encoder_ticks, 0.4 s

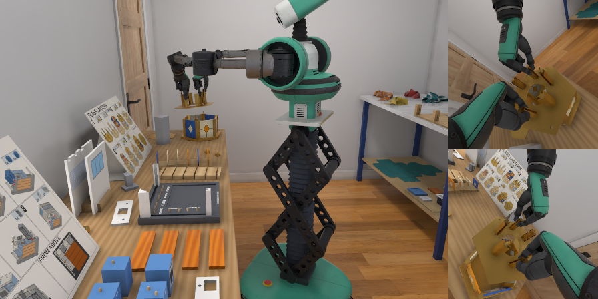R joints 94 44 -93 83 102 -54 -16, 572 -128 232, -1 1 -100, 62 78 0, 0, tips 16 37 124, 17 55 127, 7 45 62, -10 38 59, -22 42 51. L joints 92 17 -89 58 110 -60 -33, 593 -11 230, -3 1 -100, -37 93 2, 0, tips 15 -38 124, 16 -56 126, 6 -45 63, -10 -38 59, -22 -41 51. Torso joints 372. Base. Camera -431 1528 513, 45 -85 -30, -89 -46 -2
3121,2551,995,2995,3210,1434,1869,0,16,37,124,17,55,127,7,45,62,-10,38,59,-22,42,51,3096,2246,1030,2707,3296,1363,1678,0,15,-38,124,16,-56,126,6,-45,63,-10,-38,59,-22,-41,51,372,0,0,2048

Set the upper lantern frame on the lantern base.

3071,2586,1005,2975,3217,1455,1805,0,18,61,114,21,26,113,7,45,62,-10,38,59,-22,42,51,3054,2164,1038,2616,3277,1387,1647,0,18,-61,114,22,-30,113,6,-45,63,-10,-38,59,-21,-41,51,372,0,0,2048
